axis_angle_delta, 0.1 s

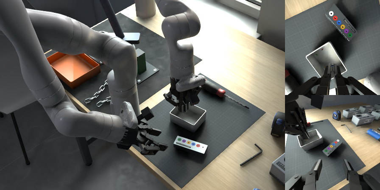R 185 -495 89, 70 31 -64, 41 -91 0, 53. L 256 -339 75, 2 -3 -100, -89 -45 -1, 6. Camera 286 -1185 981, -13 69 -71, 99 11 -8

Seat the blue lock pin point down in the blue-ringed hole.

right position: 0.0 0.0 0.0
left position: 0.6 -1.3 0.0; rotation: -0.10 -0.08 -0.99 16.6; gripper: 0.6
